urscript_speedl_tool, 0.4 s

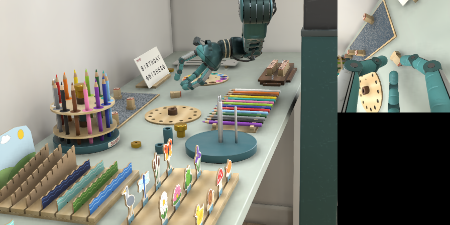R 18 467 1731, -76 64 -10, 64 77 9, 28, tips 0 -22 152, 19 11 153, -19 11 153. Base. Camera 515, -2 31 95, 100 6 0

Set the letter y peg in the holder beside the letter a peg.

speedl(in_tool([0.000, 0.019, 0.063, 0.00, 0.00, 0.00]), a=5)
rq_move(207)
set_thumb([0.000, 0.000, 0.000])
set_index([0.000, 0.000, 0.000])
set_middle([0.000, 0.000, 0.000])
set_base([0.000, 0.000, 0.000])
